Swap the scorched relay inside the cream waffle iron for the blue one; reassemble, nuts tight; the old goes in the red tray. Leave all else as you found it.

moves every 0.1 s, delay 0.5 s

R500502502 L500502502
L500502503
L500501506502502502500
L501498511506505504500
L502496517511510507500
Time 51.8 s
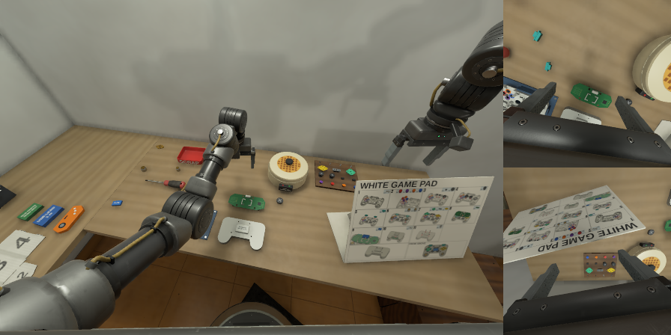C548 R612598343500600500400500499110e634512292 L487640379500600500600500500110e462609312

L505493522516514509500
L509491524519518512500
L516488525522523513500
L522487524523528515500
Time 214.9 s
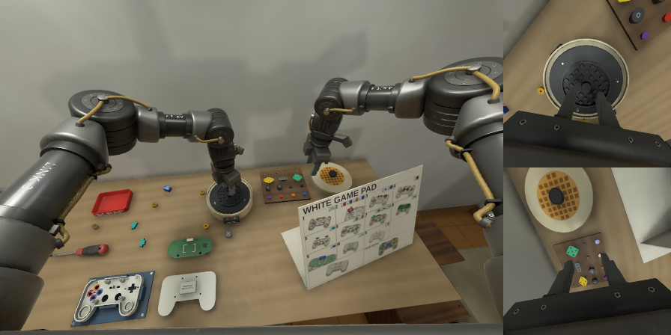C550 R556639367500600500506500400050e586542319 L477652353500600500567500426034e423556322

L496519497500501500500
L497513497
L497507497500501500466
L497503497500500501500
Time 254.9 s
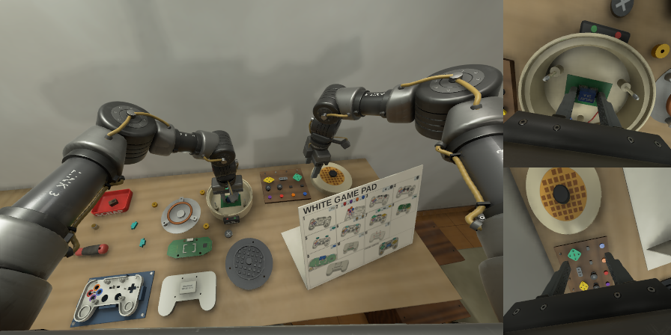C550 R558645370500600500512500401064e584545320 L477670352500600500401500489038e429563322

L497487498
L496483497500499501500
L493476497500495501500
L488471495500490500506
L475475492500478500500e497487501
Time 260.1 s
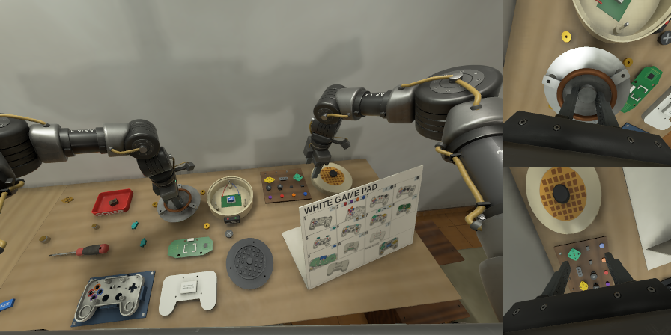C550 R559645370500600500512500401064e585545320 L434652341500600500537500407032e381558309

L538499510
L531501507
L525504504500501500500
L517506503
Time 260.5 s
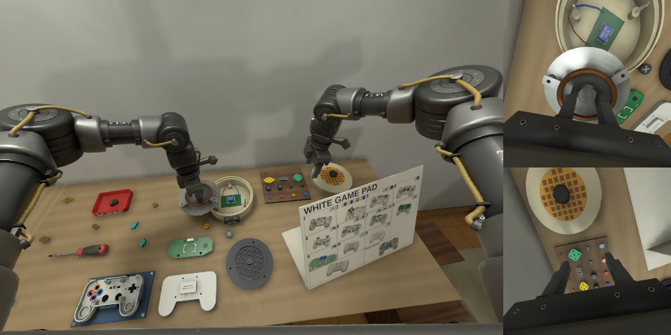C550 R559645370500600500512500401064e585545320 L453651346500600499537499407032e398559317

L512508502
L506511500
L503511498
L499508498
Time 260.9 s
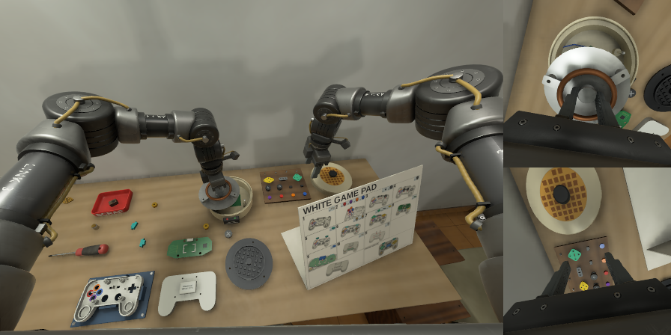C550 R558645370500600500512500401064e584545320 L470651351500600500537500407032e415556321

hold
L497501497
hold
hold
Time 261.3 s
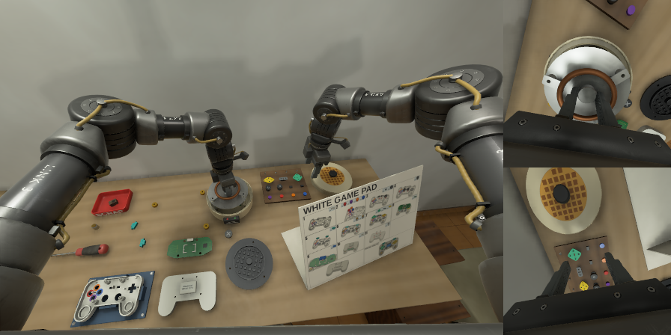C550 R558645370500600500512500401064e584545320 L476654353500600500536500407032e422559322

hold
L498503497500501501500
L497505497500502501500
L497506497
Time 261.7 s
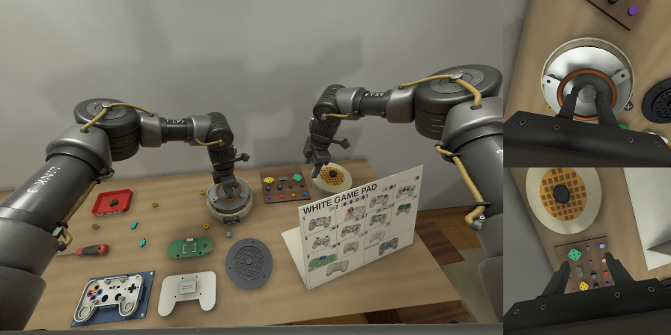C550 R558645370500600500512500401064e584545320 L477656353500600500536500407032e423560322

L497505497500501500500
L498504497
hold
L498502497
hold
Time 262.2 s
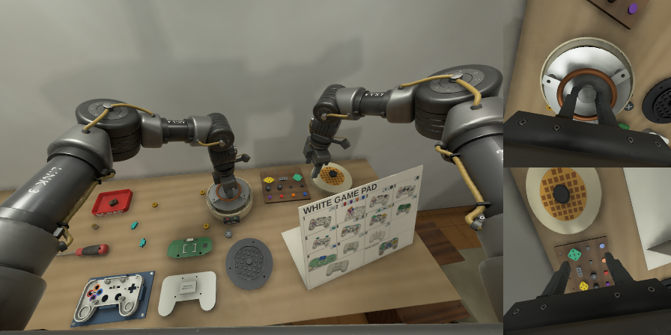C550 R558645370500600500512500401064e584545320 L477656353499600500535500406032e424561322

L497503497
hold
L497503497
L497502497
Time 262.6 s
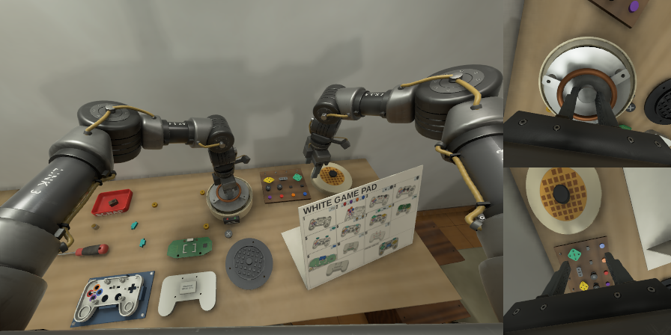C550 R558645370500600500512500401064e584545320 L477658353500600500534500406032e424561322

L497502497
hold
hold
hold
L497503497
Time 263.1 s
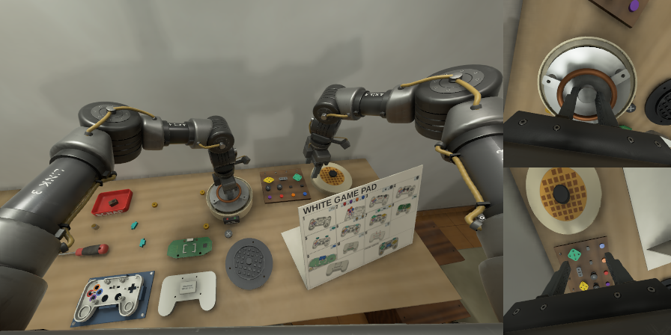C550 R558645370500600500512500401064e584545320 L477658353500600500534500406032e424562322

L497505497
L497507497
L497507497
L497507497
L497506497
L497506497
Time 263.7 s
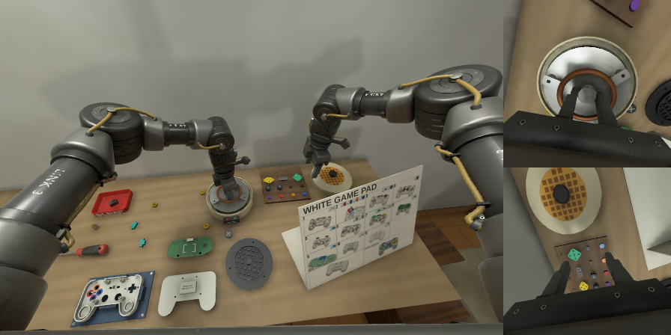C550 R558645370500600500512500401064e584545320 L477659353500600500534500406032e424562322

L497506497
L497507497
L496506497
L496506497
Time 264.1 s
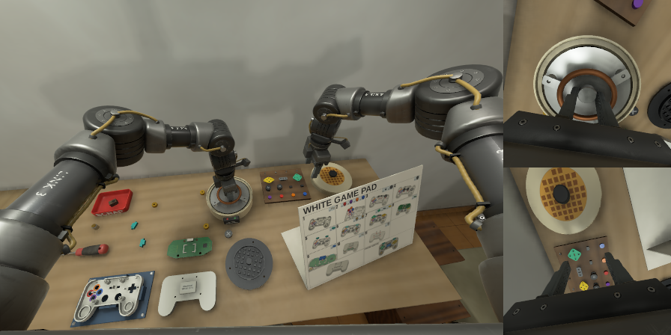C550 R558645370500600500512500401064e584545320 L477662353500600500534500406032e424564322

L496506497
L497507497
L497506497
L497504497
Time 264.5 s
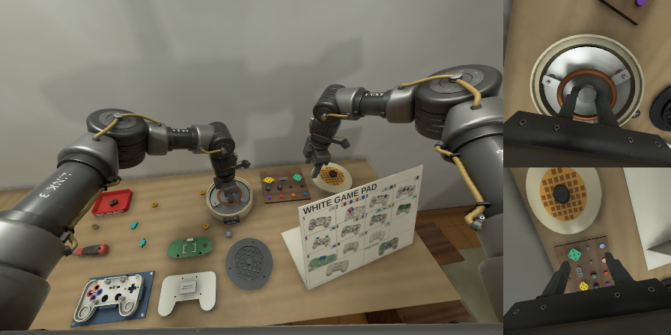C550 R558645370500600500512500401064e584545320 L477664353500600500534500406032e425566322

L497503497500499500512
hold
L497502497500500500500
hold
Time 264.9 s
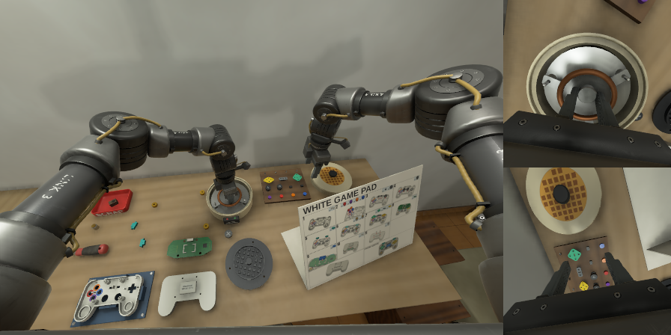C550 R558645370500600500512500401064e584545320 L477666353500600500533500406032e425567321

hold
hold
hold
L497501497
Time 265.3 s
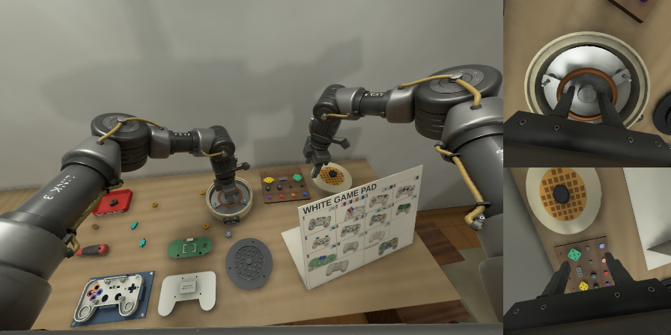C550 R558645370500600500512500401064e584545320 L476667353500600500534500406044e425568321

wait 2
L497497497
L497492497
L498487497
L498484496499500501490e528489501
L499479492e525484501
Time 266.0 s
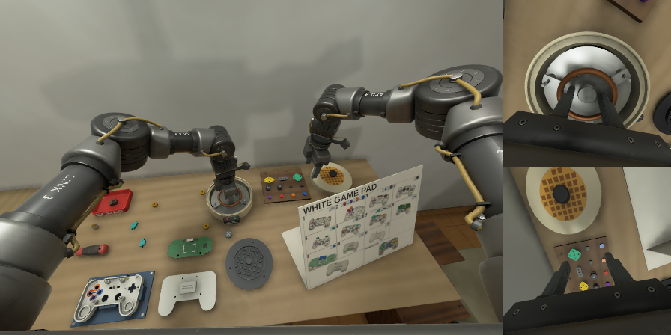C550 R558645370500600500512500401064e584545320 L477667353500600500534500406044e425568321

L502476485500500500500
L507481471
L511490458500499500500
L514497448
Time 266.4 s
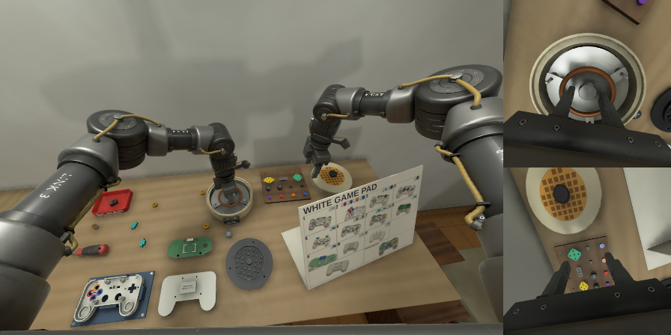C550 R558645370500600500512500401064e584545320 L477664353500600500534500406044e424566322

L517500443e534499502
L518502439499499500500e540495502
L518502438e543497501
L518501440500499500500e546499499
